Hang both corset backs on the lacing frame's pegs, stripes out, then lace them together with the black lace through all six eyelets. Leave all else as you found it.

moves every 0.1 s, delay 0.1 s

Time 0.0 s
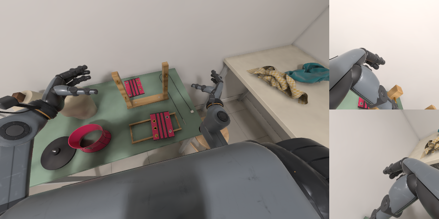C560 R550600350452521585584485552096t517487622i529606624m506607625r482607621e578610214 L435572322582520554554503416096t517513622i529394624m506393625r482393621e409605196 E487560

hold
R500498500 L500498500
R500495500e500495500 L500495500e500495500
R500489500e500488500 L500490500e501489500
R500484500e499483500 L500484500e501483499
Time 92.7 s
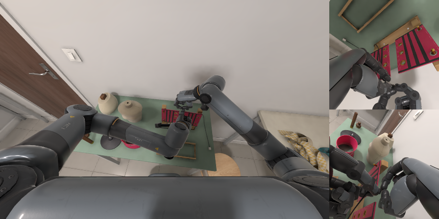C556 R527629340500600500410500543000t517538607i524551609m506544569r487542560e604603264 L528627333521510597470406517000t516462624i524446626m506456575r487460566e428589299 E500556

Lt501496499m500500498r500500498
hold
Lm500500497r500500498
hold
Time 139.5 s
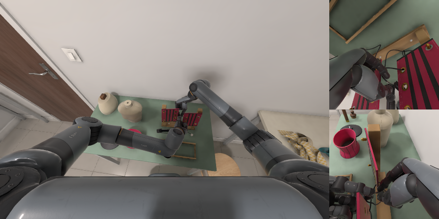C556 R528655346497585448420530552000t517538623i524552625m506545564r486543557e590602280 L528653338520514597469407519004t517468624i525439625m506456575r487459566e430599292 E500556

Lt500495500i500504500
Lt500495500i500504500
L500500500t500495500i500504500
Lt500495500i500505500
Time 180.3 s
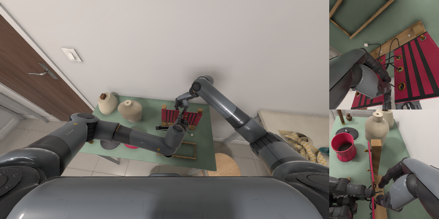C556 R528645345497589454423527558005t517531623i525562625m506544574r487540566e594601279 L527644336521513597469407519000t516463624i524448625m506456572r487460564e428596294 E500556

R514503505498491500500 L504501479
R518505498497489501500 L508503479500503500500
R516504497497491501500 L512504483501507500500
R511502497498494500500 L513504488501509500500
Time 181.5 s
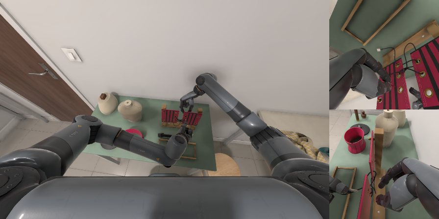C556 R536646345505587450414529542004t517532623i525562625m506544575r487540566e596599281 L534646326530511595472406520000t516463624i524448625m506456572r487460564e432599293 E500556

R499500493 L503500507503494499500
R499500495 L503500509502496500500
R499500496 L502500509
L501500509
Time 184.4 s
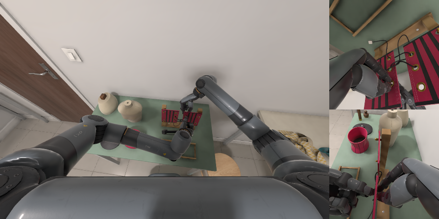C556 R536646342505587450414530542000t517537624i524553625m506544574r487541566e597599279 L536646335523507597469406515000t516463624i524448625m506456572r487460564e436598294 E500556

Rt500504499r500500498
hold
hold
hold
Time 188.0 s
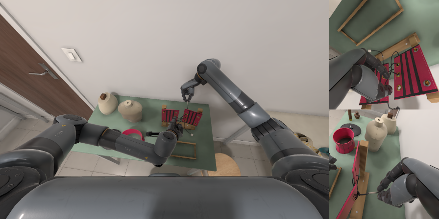C556 R537627360509595472413522545000t516539624i524552625m506545565r487542557e596591288 L518638327521514597469407520004t517468624i525438625m506456575r487459566e419593291 E500556

R497449506509500499500
R497448501507500499500t503507498
R497447497506500499500
R496448494506500499500
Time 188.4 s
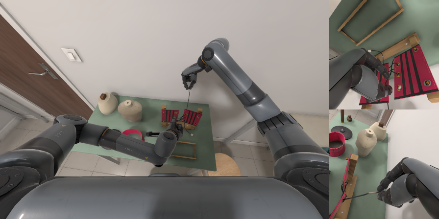C556 R536605363511598485414517548000t516539624i524552625m506545565r487542557e598584291 L518638327521514597469407520004t517468624i525438625m506456575r487459566e419594291 E500556

R497447494508500499500
R497448493509500499500
R497448493511500499500
R496449492514500498500
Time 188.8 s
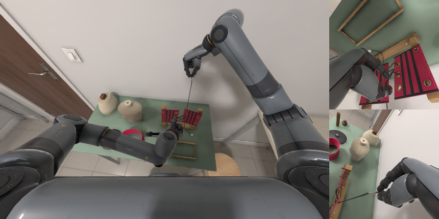C556 R534582360512599498414512550000t516539624i524552625m506545565r487542557e600577294 L518638327521513597469407520004t517468624i525438625m506456575r487459566e419594291 E500556

R497456493513500498500
R498465494511500499500
R498472495509499499500
R499476497507500499500
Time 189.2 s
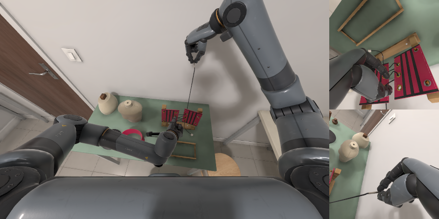C556 R533565358514598516414504551000t516539624i524552625m506545565r487542557e601572296 L518638327521513597469407520004t517468624i525438625m506456575r487459566e419594292 E500556

R499478497506500499500
R499484498505500499500
R499502500499500500500
R501522504493500501500
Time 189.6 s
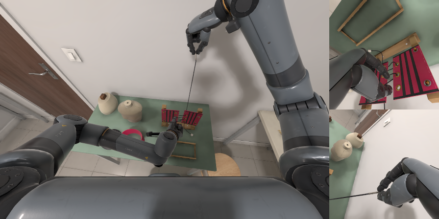C556 R533557358516596524414501551000t516539624i524552625m506545565r487542557e601569297 L518638327521513597469407520004t517468624i525438625m506456575r487459566e419594291 E500556

R503541508487500502500
R504551510484500502500
R503555509484500502500
R501556507484500502500
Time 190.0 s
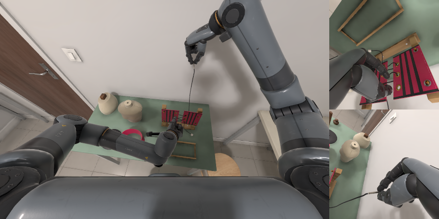C556 R534575360513599505414509550000t516539624i524552625m506545565r487542557e600576295 L518638327521514597469407520004t517468624i525438625m506456575r487459566e419594291 E500556

R499555502485500502500
R497555498486500502500
R497555497487500502500
R496555497487500502500t503508497i499492497
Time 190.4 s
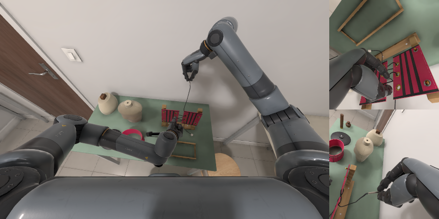C556 R533599360510598482414517547000t516539624i524552625m506545565r487542557e597584292 L518638327521514597469407520004t517468624i525438625m506456575r487459566e419594291 E500556

R496556496487500501500
R495555496487500501500
R495555496487500502500
R496553496488500502500
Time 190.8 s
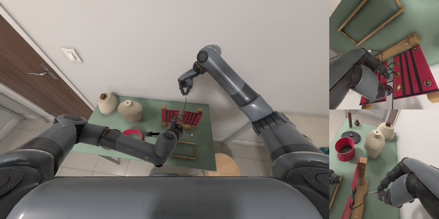C556 R531623358508592463413525543000t516540623i524553625m506545565r487542557e592590291 L518638327521514597469407520004t517468624i525438625m506456575r487459566e419594291 E500556

R497543497491500501500
R498530498493500501500
R499514499
hold
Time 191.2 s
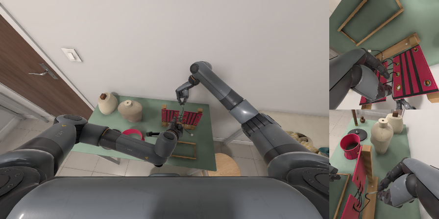C556 R530640356506587450412529539000t516540623i524553625m506545565r487542557e587593292 L518638327521514597469407520004t517468624i525438625m506456575r487459566e419594291 E500556

R500500499
hold
hold
hold
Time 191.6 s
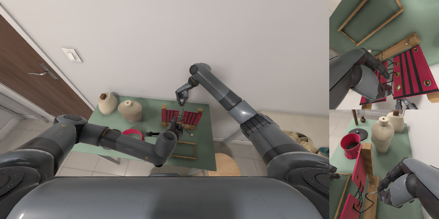C556 R530640356506587451412529539000t516540623i524553625m506545565r487542557e587593292 L518638327521513597469407520004t517468624i525438625m506456575r487459566e419594291 E500556

hold
hold
hold
R499500496500503499500
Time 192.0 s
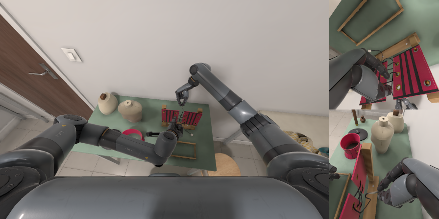C556 R530640356506587451412529539000t516540623i524553625m506545565r487542557e587593292 L518638327521514597469407520004t517468624i525438625m506456575r487459566e419594291 E500556

R499500491501506499500
R498499485502509500500
R498499482502511500500 L501500500
R498500483501510500500 L505500506500500501500
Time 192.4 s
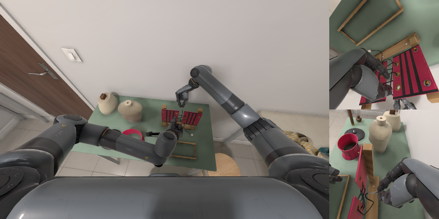C556 R529640351502588452417528548000t516540623i524553625m506545565r487542557e592597285 L518638327521514597469407520004t517468624i525438625m506456575r487459566e419594291 E500556

R499500486501508500500 L508501513
R499500488 L510502515
R499500490t504507498i499491497 L510502514
R499500494 L510500511
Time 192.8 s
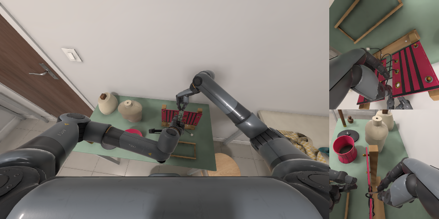C556 R528640346498588453422528556000t516540623i524553625m506545565r487542557e596599279 L522639332520514597470407520004t517468624i525438625m506456575r487459566e423593294 E500556

L509500509
L508500506
L507500505
L506500505
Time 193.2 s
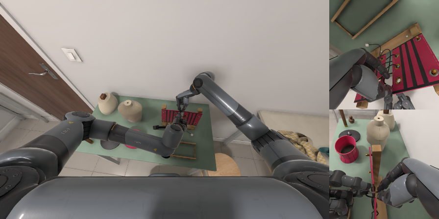C556 R528640345498588453422528556000t517539623i524553625m506545565r487542557e596600279 L525639336520514597470407520004t517468624i525438625m506456575r487459566e426593295 E500556

L506500504
hold
hold
L500500500
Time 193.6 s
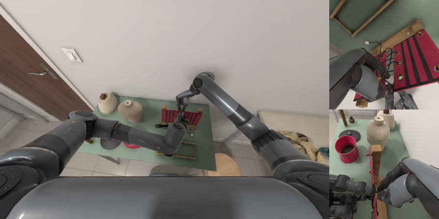C556 R528640345498588453422528556000t517539623i524553625m506545565r487542557e596600279 L527639337520514597470407520004t517468624i525438625m506456575r487459566e428594296 E500556

hold
hold
hold
hold
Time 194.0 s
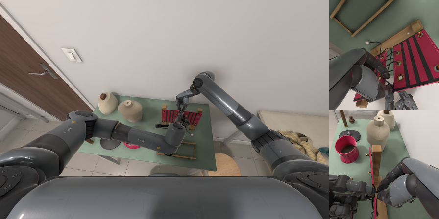C556 R528640345498588453422528556000t517539623i524553625m506545565r487542557e596600279 L528639337520514597470407520004t517468624i525438625m506456575r487459566e428594296 E500556

hold
Lt500495500i500505500
L499500500
Lt500495500i500505500
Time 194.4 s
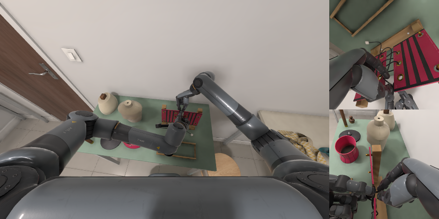C556 R528640345498588453422528556000t517539623i524553625m506545565r487542557e596600279 L527639337520514597470407520001t517466624i525440625m506456575r487459566e428594296 E500556

Lt500495500i500505500
Lt500496500i500505500
Lt500495500i500506500
Rt502507498 Lt500498499i500504499
